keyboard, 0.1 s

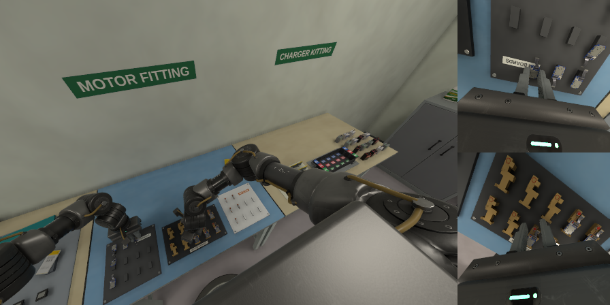R -175 767 237, -23 97 7, 30 0 95, 26. L -436 783 222, 4 100 -8, -89 0 -46, 18. Base. Camera 796, 0 71 71, 100 0 0

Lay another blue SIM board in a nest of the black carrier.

R> d2 r1 L> r2 s1 x2
